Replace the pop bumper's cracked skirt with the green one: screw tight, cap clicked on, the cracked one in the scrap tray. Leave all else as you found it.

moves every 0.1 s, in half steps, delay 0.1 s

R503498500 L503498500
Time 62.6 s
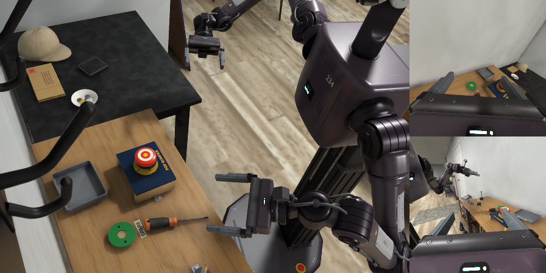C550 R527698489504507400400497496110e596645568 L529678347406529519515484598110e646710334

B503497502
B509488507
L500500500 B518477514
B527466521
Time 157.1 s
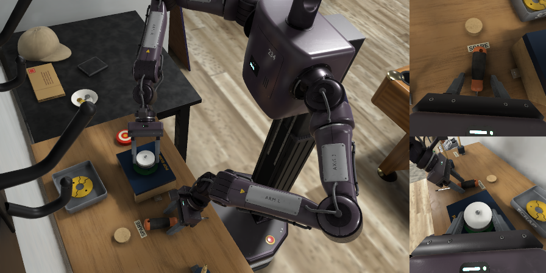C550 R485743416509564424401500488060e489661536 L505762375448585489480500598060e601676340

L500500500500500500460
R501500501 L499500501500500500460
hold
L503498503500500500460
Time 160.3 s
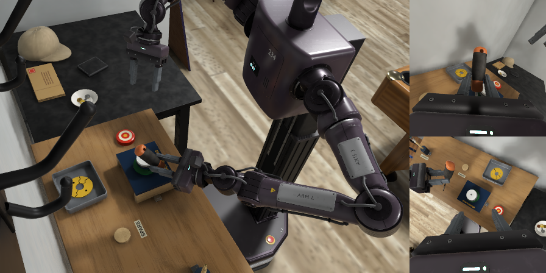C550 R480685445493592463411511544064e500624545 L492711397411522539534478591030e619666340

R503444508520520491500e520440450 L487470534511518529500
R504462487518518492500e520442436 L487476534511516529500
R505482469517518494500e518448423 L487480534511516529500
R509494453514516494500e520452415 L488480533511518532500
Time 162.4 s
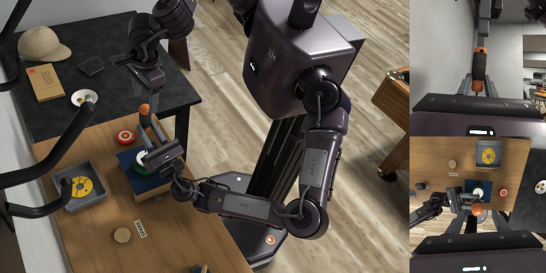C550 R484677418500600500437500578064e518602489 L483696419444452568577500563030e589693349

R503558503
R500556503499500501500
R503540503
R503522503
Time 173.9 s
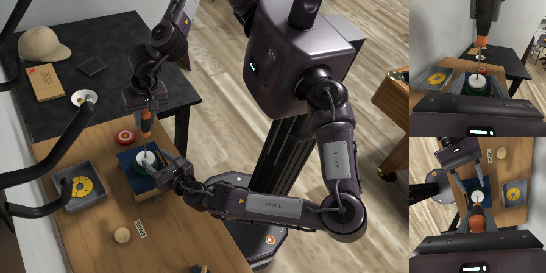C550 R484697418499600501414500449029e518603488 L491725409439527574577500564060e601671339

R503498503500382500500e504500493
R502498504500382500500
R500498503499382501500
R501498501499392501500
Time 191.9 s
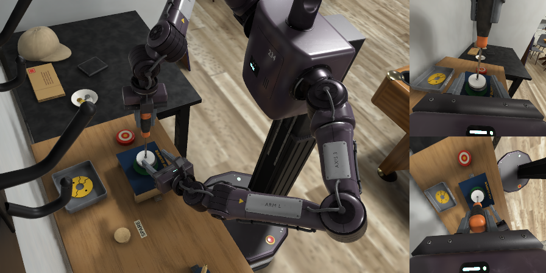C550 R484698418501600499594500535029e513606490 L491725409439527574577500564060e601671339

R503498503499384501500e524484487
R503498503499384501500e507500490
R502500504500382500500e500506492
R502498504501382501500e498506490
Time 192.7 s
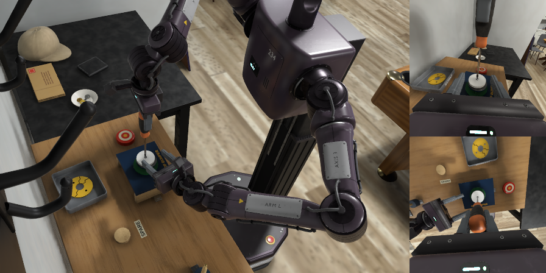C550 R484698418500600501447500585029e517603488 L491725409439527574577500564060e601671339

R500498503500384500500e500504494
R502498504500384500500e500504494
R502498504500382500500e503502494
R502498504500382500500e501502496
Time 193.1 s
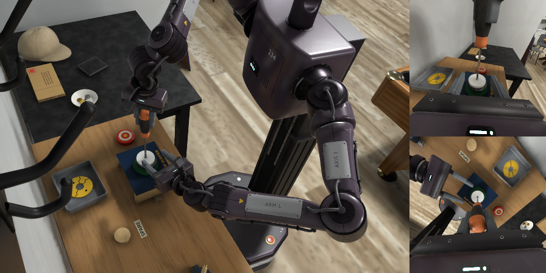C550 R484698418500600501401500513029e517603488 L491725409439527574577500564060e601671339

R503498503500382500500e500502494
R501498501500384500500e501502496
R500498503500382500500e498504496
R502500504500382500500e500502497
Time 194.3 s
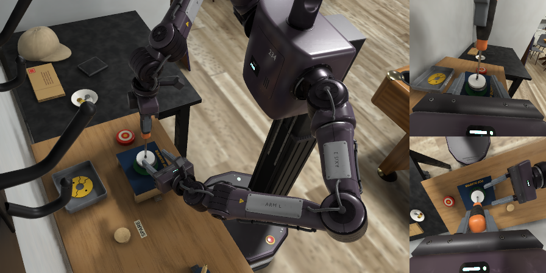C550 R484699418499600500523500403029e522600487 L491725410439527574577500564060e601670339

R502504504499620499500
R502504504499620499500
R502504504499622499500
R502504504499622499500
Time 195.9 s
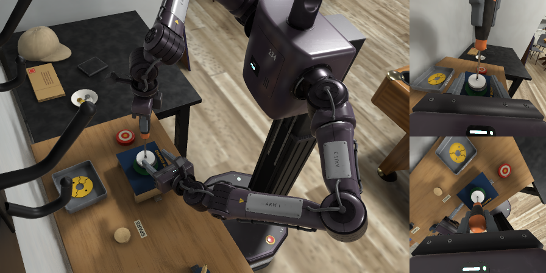C550 R484699418501600500519500598029e505615490 L491725409439527574577500564060e601670339

R503504503499620501500e496508499
R502504504499620501500e496506499
R500504503499622499500e499502499
R500504503499622499500e498504496
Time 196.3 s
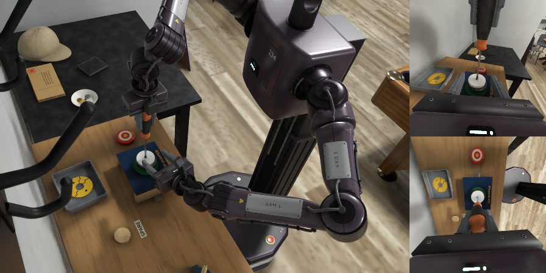C550 R484699418500600499589500546029e504615491 L491725409439527574577500564060e601671339

R500504503500620500500e496508496
R502504504500620500500e498506496
R502504504500622500500e500504497
R502504504500620500500e496510496
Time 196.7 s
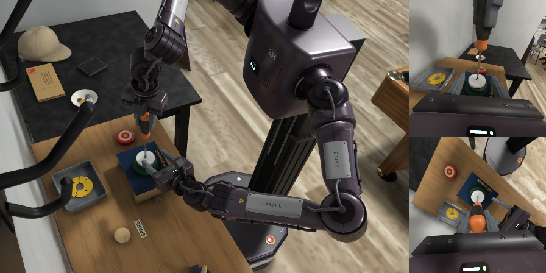C550 R484699418500600499591500460029e504615491 L491725409439527574577500564060e601670339

R502504504500612500500
R502504504499572499500
R502504504499528499500
R502504504
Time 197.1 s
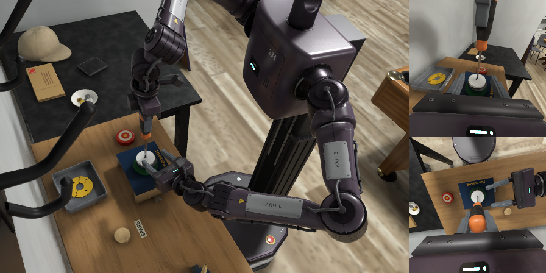C550 R484699418499600500540500408029e503618491 L491725409439527574577500564060e601670339

hold
R502502504500500500500
R502496504500494500500
R502488504500480500500e510488496
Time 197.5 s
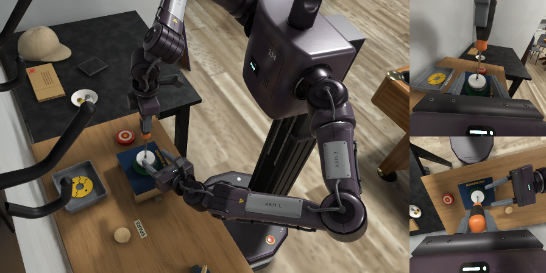C550 R484699418499600500539500408029e503618491 L491725409439527574577500564060e601670339

R502488504500440500500e517480497
R504494504500402500500e518478495
R503498503500388500500
R503496503500384500500
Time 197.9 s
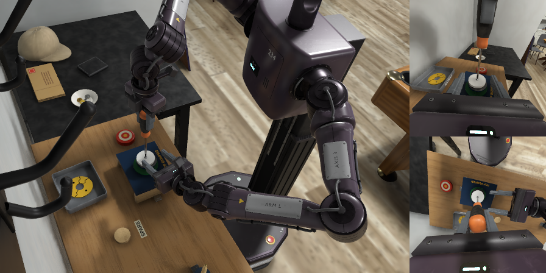C550 R484698418500600499580500441029e505614491 L491724409439527574577500564060e601670339

R502498504500384500500e527476492
R500498503499384501500
R503498503499382501500
R503498503500382500500e528478488
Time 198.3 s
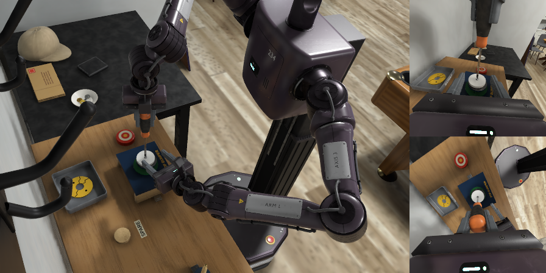C550 R484698418500600499597500524029e510608490 L491725409439527574577500564060e601671339

R502498504500384500500
R502498504499384501500
R502498504499384501500e517490488
R502498504500384500500e507500490
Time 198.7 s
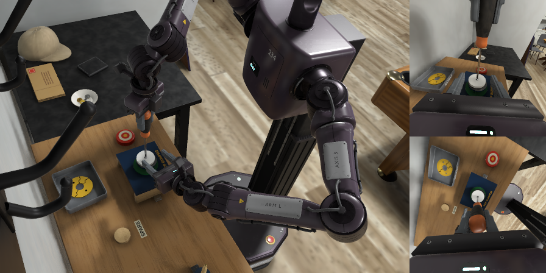C550 R484698418501600499542500591029e516603489 L491725409439527574577500564060e601671339

R502498504500382500500e498508490
R500500503500382500500e496508493
R501498501499384501500e498504493
R502498504499384501500e498504493
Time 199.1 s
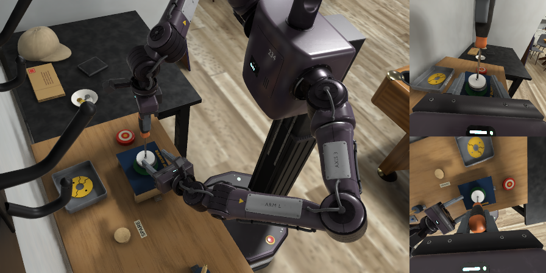C550 R484698418501600501456500590029e517603488 L491725409439527574577500564060e601671339

R502498504500382500500e497506494
R502498504500382500500e498506493
R503498503500382500500e500504494
R502498504500382500500e500504494
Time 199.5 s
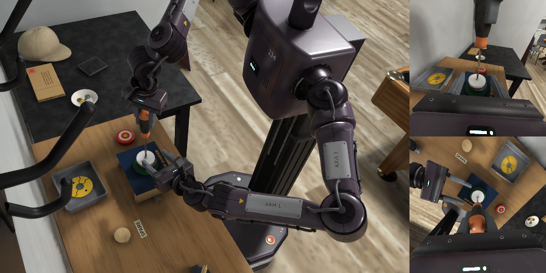C550 R484698418500600501403500523029e517603488 L491725409439527574577500564060e601670339

R502498504500382500500e498504496
R500498503499384501500e498502496
R501498501499384501500e501502496
R503498503500384500500e503502494
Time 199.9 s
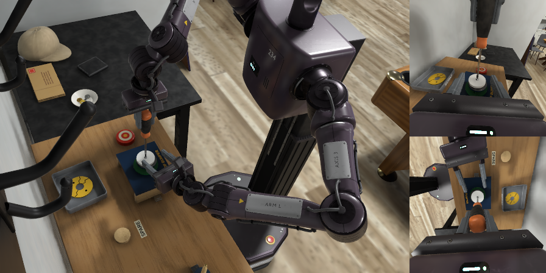C550 R484698418499600500421500439029e517603488 L491725409439527574577500564060e601670339

R502498504501382501500e504500493
R502498504500382500500
R503500503500382500500
R503500503500392500500
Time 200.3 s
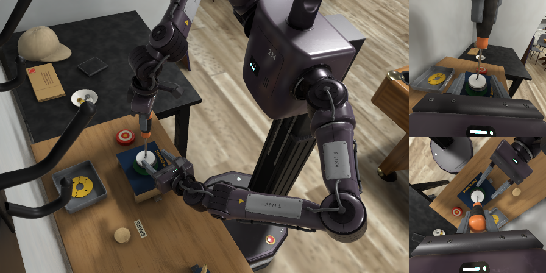C550 R484698418499600500498500400029e519602488 L491725409439527574577500564060e601670339

R502508504500432500500
R500514503500484500500
R500512503500548500500
R502508504500596500500
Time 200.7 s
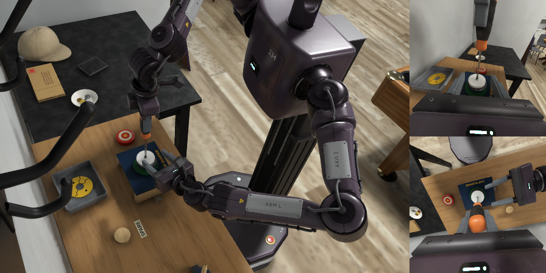C550 R484699418499600500532500405029e522600486 L491724410439527574577500564060e601670339

R502508504499616499500
R502508504499620499500
R502508504499620499500
R502506504499622499500
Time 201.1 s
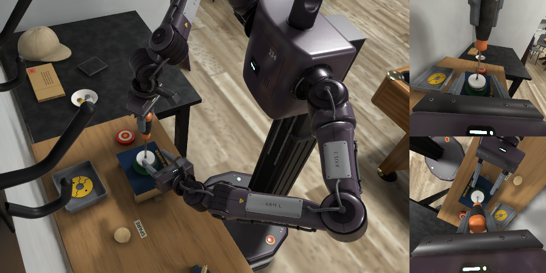C550 R484699418499600501450500413029e517604487 L491725410439527574577500564060e601671339

R502506504499624499500
R502506504497616500500
R502506504497574500500
hold
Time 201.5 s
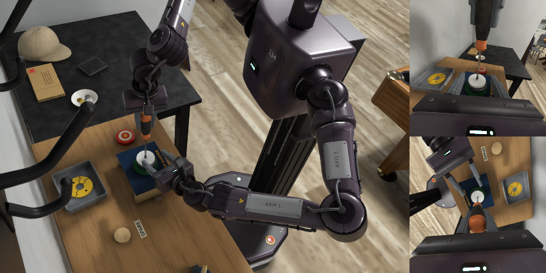C550 R484699418499600501403499477029e511609489 L491725409439527574577500564060e601671339

R502506504499510499500
hold
R500506503500510500500
R503506503500538500500
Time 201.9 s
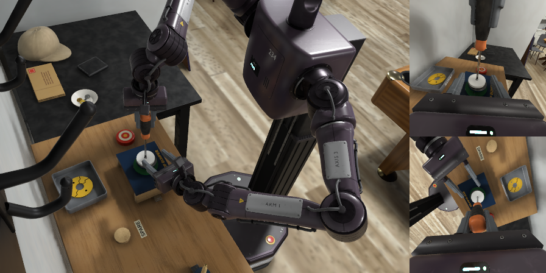C550 R484699418499600501402500483029e510610489 L491725410439527574577500564060e601670339

R502508504499570499500
R502508504499584499500
R502508504499580499500
R502508504499552499500
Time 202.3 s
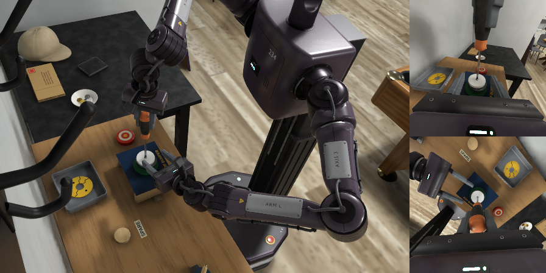C550 R484699418500600501404499527029e507612489 L491725409439527574577500564060e601670339

R502508504499524499500
hold
hold
R500502503500498500500 L500496503501500501500
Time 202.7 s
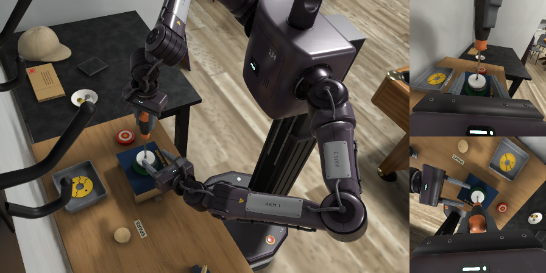C550 R484699418500600501408499540029e506614489 L491725410439527574577500564060e601670339

R500496503500490500500 L499492504504500504496
R502482504500490500500 L497484506510500510500
R502472504499502501500 L497474509516500515500
R504478504499530501500 L499466510523500519500
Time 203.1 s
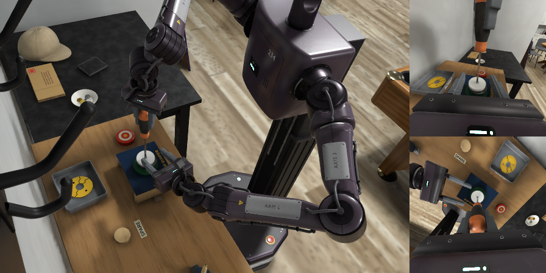C550 R484697418500600501406500535029e507613489 L490722410438520576577500564056e601671339

R504490504499554499500e503500494 L497460511526500522500
R502498504499566499500e504500493 L496460510526500522500
R500498503500564500500e504498493 L495460509527500523500e479530510
R501492501500540500500 L495462509527500523500
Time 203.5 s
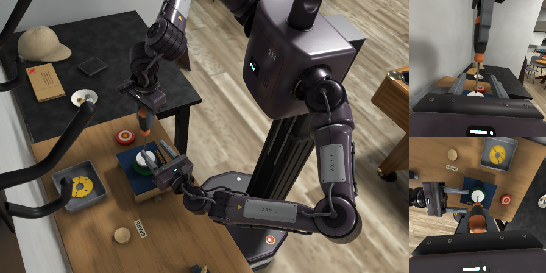C550 R484695418500600500428500569029e507612490 L489714412436495577577500564056e600676341

R503484503 L497462509526500522500
R506482503499502501500 L497462509526500522500
R504482501 L497460511526500522500
L492462517522500518500
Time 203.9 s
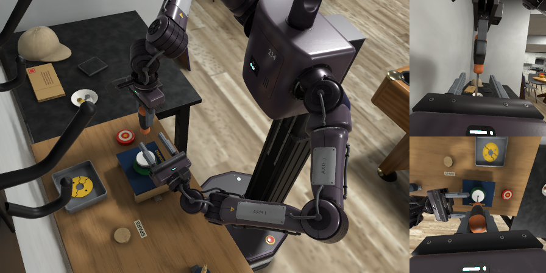C550 R485693418500600500437500577029e508611490 L488706413440469574577500564056e596684344

R502496504 L485462522517500514500
L482464525514500511500
L484472526510500507500
L491480519504500504500
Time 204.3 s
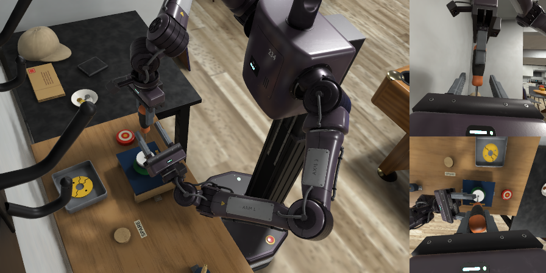C550 R485692418500600500437500577029e509610490 L484698417444454569577500563056e591691348

L496490510
L500496506501500501500
hold
hold
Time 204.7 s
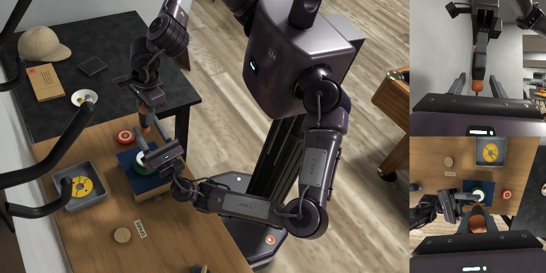C550 R485692418500600500436500577029e509610490 L483696419444452568577500563056e589693349

L501498501500500500460
L500498503500500500460
L502498504499500501460
hold
L503498503499500499460
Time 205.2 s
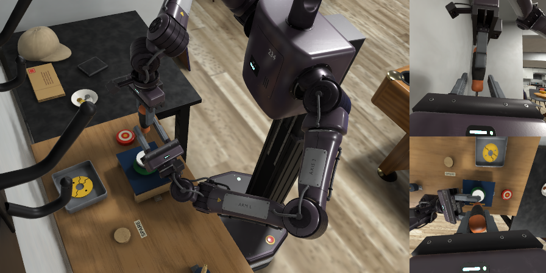C550 R485692418500600500436500577029e509610490 L483696419445452568577500563040e589693349

hold
L502498504500500500500
hold
hold
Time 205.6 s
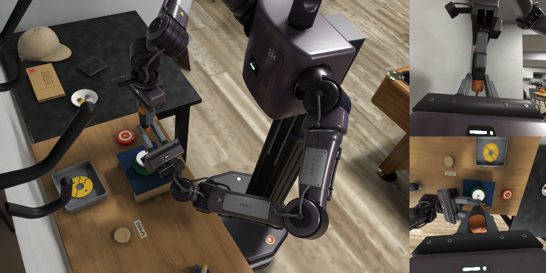C550 R485692418500600500436500577029e509610490 L483696419444452568577500563030e589693349

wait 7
R500498503499500501535
hold
hold
hold
hold
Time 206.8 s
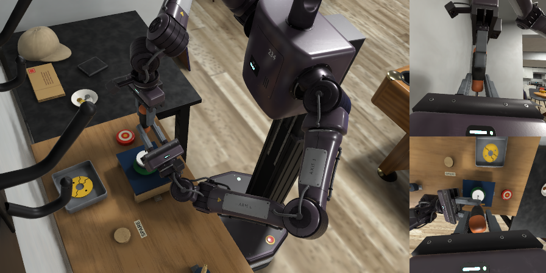C550 R484692418500600500436500577044e509610490 L483696419445452568577500563030e589693349

R503500503
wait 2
R502498504
R502494504
R502486504
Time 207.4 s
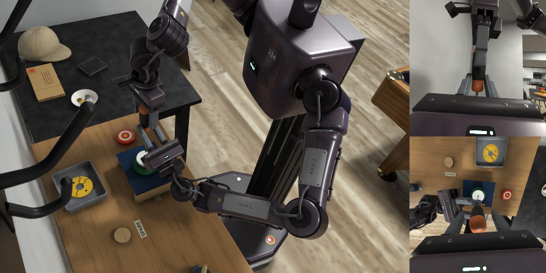C550 R485692418500600500436500577064e509610490 L483696419444452568577500563030e589693349

R503472503
R503456503e528478491 L503498503
R503440503e541466489 L504500501500498497500
R503436506e539470491 L506502494497494492500
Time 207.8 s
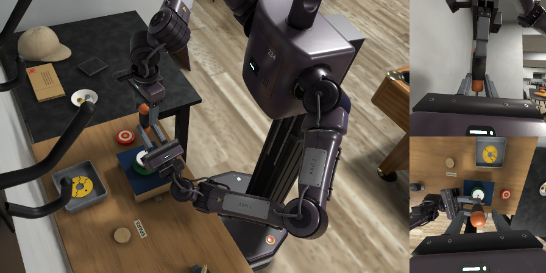C550 R484686418500600500436500577064e512607490 L483696419444452568577500563030e589693349

R503440508 L507508487493490485500
R500460517499500501526 L509512479491488478500
R499486527496502504500 L511514474491484472500
R497514538495502509500 L512516473489482471500
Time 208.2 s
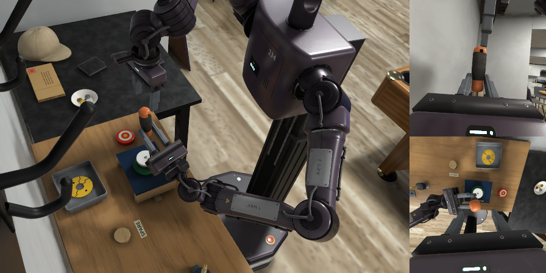C550 R485674419499600499436500577064e518601491 L485698415435462566573494568030e595688345

R496538548493502510500 L512518473489482471500
R497550552492504509500 L512518473489484471500
R498554551492504509500 L513516471489484471500
R497554550493502510500 L513516469491484472500
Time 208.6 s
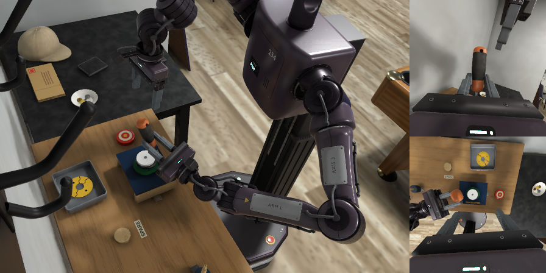C550 R484681428492600495438499579090e511602505 L487702409420483558560485578030e605678341

R497554550493502510500 L516518468491482472500
R498556551493502510500 L515518470489482471500
R497556552492504512500e484518551 L516520471489484471500
R496554551492504512500 L516528471489484471500
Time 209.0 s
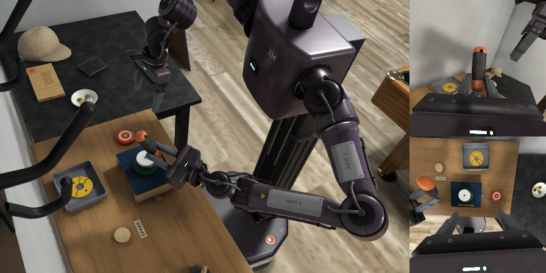C550 R483693438485598490439499580090e505606518 L490707401412506547545479587030e614670340

R497552550493502510500 L516536468489482471500
R497552550495502509500 L516544468489482471500
R497552550493504510500 L518550470489482471500
R497554550490504510500 L518550470489484471500
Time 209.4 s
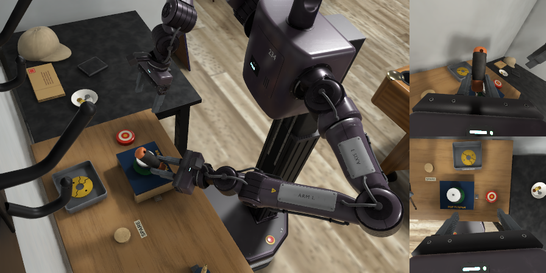C550 R482706449477596485441499581090e502611529 L493715394411529534528478593030e619665340

R497554552492502509500 L519548471489484471500
R496554551493502510500e484550549 L519548471489482471500
R494554550493504510500e480570556 L519550471489482471500
R493556543492504512500e482580554 L519550471489482471500
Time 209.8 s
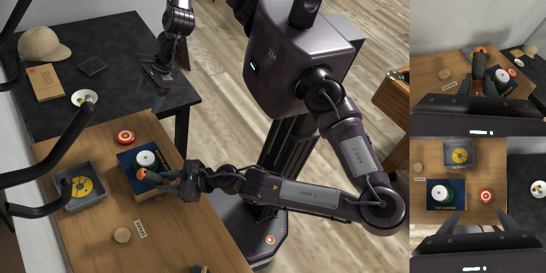C550 R481718459469593480443499582090e500619540 L497726387416551520511481597030e619664340

R488558533492502512500e487578546 L520548470489482471500
R482560516492502512500e488568527 L520548470489484471500
R475560501493504513500e485568513 L520550470489484471500
R471560489495504511500 L521552473491484472500
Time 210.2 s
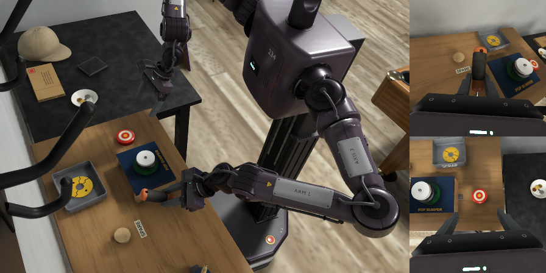C550 R478731466461589475445500584090e497636550 L501737380428569505495488599030e615666340

R471560484493502510500e486558495 L516556480491484475500e449518498
R474552484492502509500e490556499 L511556488492488479500
R480540489493502507500 L507552496494490483500
R489526495494502506500 L508540500495492487500
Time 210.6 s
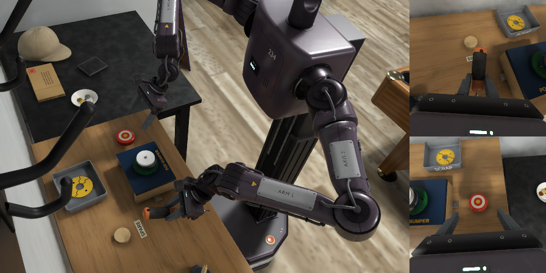C550 R471744463454584472447500585090e494649549 L504750375442581492482497598030e606670339

R496512496 L504522501
R499504499499500501500 L503508500499500499500
hold
hold
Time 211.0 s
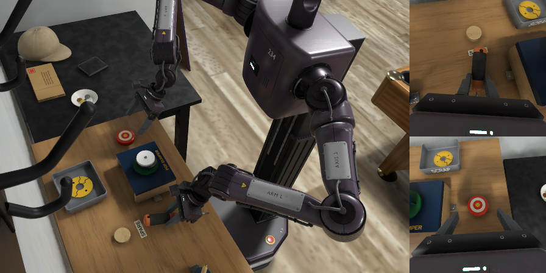C550 R469748462452582470448500585090e493651548 L505756375448584489479500598030e602673340

hold
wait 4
R500502500500500500496 L500500500
R496510499 L500506500
R487524493 L501516501
